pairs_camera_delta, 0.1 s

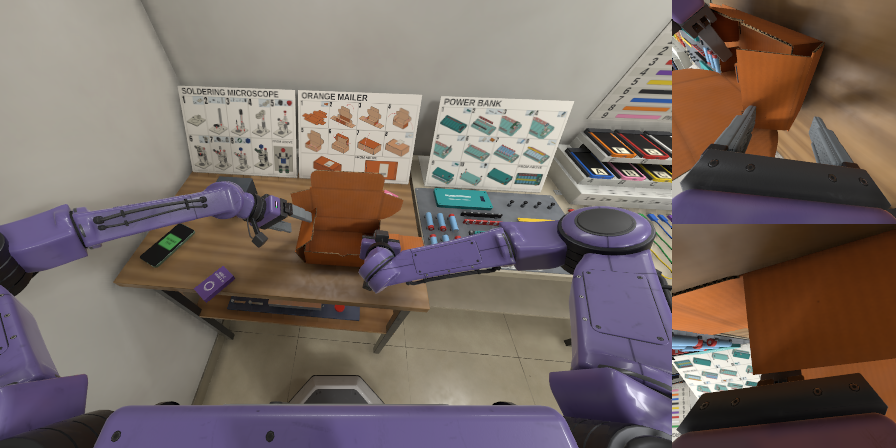R 125 35 690, 14 -30 94, -99 -13 11, 2. L -111 -5 672, 64 23 73, -76 35 55, 76. Base. Head 0 52. Camera 1435, 0 -62 -78

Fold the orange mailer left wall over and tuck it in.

R: position x=+0 y=+1 z=+2 rotation rx=+0.4 ry=+0.1 rz=+0.0 grip=-2 | L: position x=+21 y=+10 z=+12 rotation rx=+1.0 ry=+1.8 rz=-3.1 grip=-1 | head pan=+0.1 tilt=+0.0
